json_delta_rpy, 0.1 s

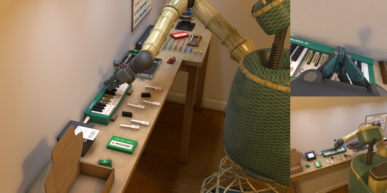R 754 -16 83, 73 -3 -68, -4 -100 0, 0. Camera 240 1367 973, 20 -82 -54, -97 -25 3

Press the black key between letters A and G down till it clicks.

{"arm": {"position": {"x": 0.3, "y": 0.6, "z": -2.4}}}
